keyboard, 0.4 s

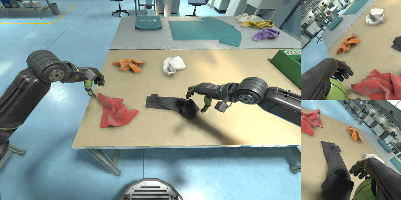R 205 448 359, -10 99 12, -60 -15 79, 72, tips 16 2 125, 21 89 125, 4 90 125, -13 89 121, -27 89 109. L -227 386 384, 0 100 4, -22 4 -97, 54, tips 15 -12 124, 21 -81 125, 4 -81 125, -13 -82 122, -28 -84 109. Base. Head 0 50. Camera 1333, 0 77 64, 100 0 0

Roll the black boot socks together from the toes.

R> f12 i2 j1 x14 thumb -1 7 0 index 0 -6 0 middle 0 -6 0 ring 0 -6 0 little -1 -4 0
